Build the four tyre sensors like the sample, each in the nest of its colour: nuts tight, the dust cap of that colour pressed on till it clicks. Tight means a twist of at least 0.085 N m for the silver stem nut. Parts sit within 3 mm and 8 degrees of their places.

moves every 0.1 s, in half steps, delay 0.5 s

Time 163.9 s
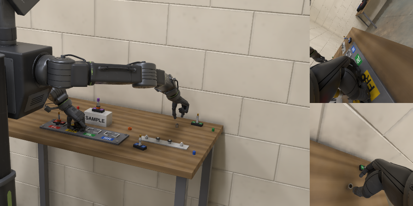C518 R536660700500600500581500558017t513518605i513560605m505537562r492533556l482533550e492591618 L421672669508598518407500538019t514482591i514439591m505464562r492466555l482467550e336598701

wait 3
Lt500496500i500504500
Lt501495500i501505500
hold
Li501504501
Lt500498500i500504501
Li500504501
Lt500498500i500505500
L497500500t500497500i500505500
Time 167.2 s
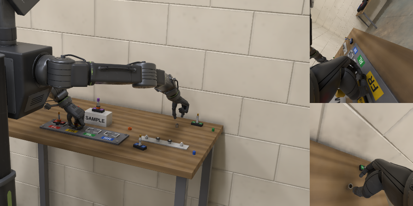C518 R536660700500600500581500558017t513518605i513560605m505537562r492533556l482533550e492591618 L421669669508598518407500538007t514476591i515449592m505463554r492465549l482466544e336595701

L459388525
L438398541e424400495
L419418557500498503500
L409458563
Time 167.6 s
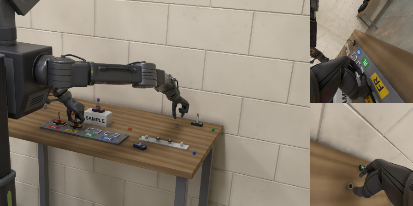C518 R537660700500600500581500558017t513518605i513560605m505537562r492533556l482533550e492591618 L421662669508598518407500538007t514476591i515449591m505463554r492465548l482465544e335591702

L409500563
L426538552500500500500
L446564536
L469566519e486534502
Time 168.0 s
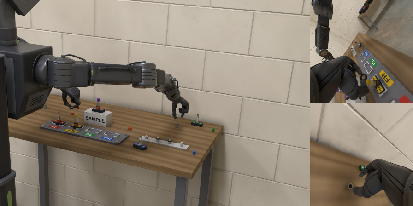C518 R536660700500600500581500558017t513518605i513560605m505537562r492533556l482533550e492591618 L412643676508598518407500538007t514475591i515449591m505463554r492465548l482465544e323573702

L484556509
L493538501
hold
hold
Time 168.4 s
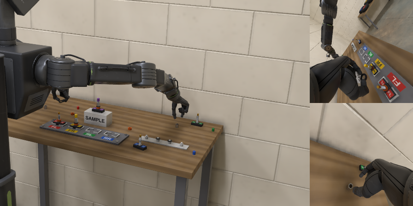C518 R536660700500600500581500558017t513518605i513560605m505537562r492533556l482533550e492592618 L400646685507598518407500537007t514475591i515449591m505463554r492465548l482465544e309573700

hold
hold
L499500498494500502500
L500502500488500505500
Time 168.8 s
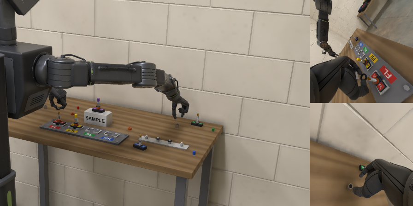C518 R536660700500600500581500558017t513518605i513560605m505537562r492533556l482533550e492591618 L398654686507598518407500537007t514475591i515449591m505463554r492465548l482465544e308577700

L501504502481500509500
L501504502477500510500
L501504502477500510500
L500504500481500506500
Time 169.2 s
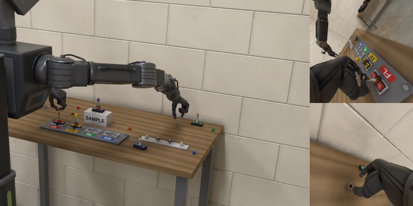C518 R536660700500600500581500558017t513518605i513560605m505537562r492533556l482533550e492591618 L398654686507598517407500537007t514475591i515449591m505463554r492465548l482465544e309577700

L500502500488500505500
hold
hold
hold
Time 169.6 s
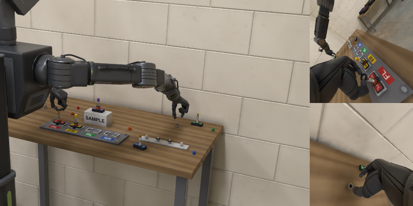C518 R536660700500600500581500558017t513518605i513560605m505537562r492533556l482533550e492591618 L398655686501600506407499538007t514475591i515449591m505463554r492465548l482465544e311576701

hold
L499504498
L499510498
L499516498
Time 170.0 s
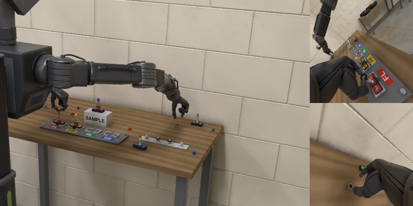C518 R536660700500600500581500558017t513518605i513560605m505537562r492533556l482533550e492591618 L398655686499600500407499538007t514475591i515449591m505463554r492465548l482465544e312578701

L499518498
L499518498
L499520498e510508502
L499526498
L499534498
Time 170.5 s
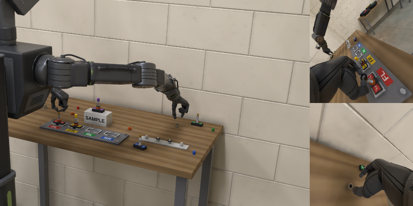C518 R536660700500600500581500558017t513518605i513560605m505537562r492533556l482533550e492591618 L398657686499600500407499538007t514475591i515449591m505463554r492465548l482465544e312578701

L499534498
L499528498t501497498i501503499
L496518498t500499500i500501500
Lt500501500i500499500
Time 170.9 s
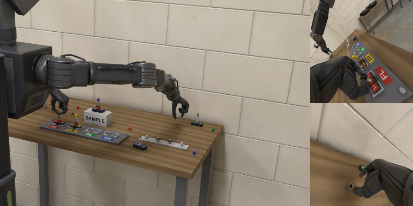C518 R536660700500600500581500558017t513518605i513560605m505537562r492533556l482533550e492591618 L399660686499600500407499538007t514475591i515449591m505463554r492465548l482465544e313580701

Lt500502500i500499500
Lt500503500i500497500
Lt499506501i499493500m500501503r500501502l500501502
Lt499504500m500500505r500502503l500501503
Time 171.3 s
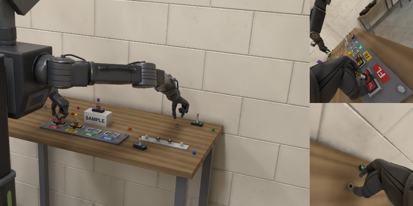C518 R536660700500600500581500558017t513518605i513560605m505537562r492533556l482533550e492591618 L399666686499600500407499538007t515475590i515449591m505463554r492465548l482465544e315583702

Lm500500505r500501505
Lm500500505l500500503
Li500499500l500500501
Lr500500503l501501503
